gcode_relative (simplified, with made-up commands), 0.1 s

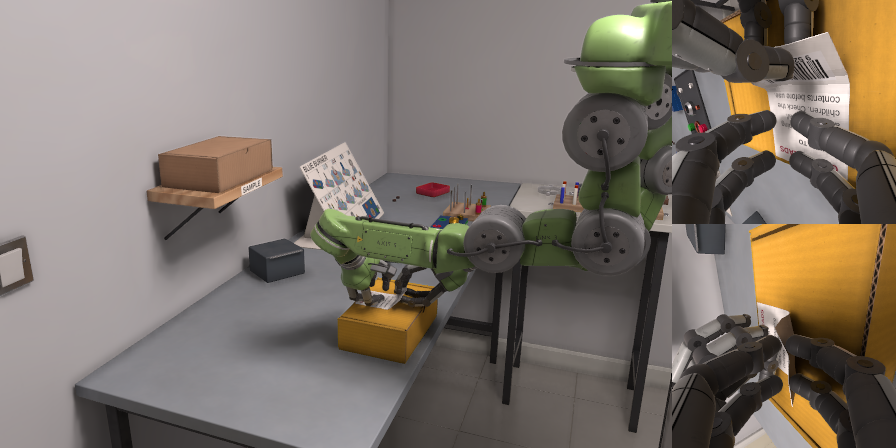R 460 64 969, 80 10 -59, -59 -6 -81, 3, tips 18 -10 146, 18 10 146, -18 12 148, -18 -9 147. L 531 69 957, 0 -67 -75, 5 74 -67, 10, tips 19 12 146, 18 -14 146, -18 -14 146, -18 13 146. Base. Camera -42 1179 1525, 49 -81 -31, -86 -51 -2

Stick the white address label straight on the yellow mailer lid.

T1 G91 G1 X0.6 Y0.0 Z1.0 A0.0 B0.0 C0.0 S30.4
T1 M100 (thumb) 0.0 -6.3 0.0
T1 M100 (index) 0.0 5.1 -0.1
T1 M100 (middle) 0.0 7.8 -0.9
T1 M100 (ring) 0.0 -5.6 0.0
T2 G91 G1 X0.0 Y0.0 Z0.0 A0.0 B0.0 C0.0 S22.2
T2 M100 (thumb) 0.0 1.2 0.2
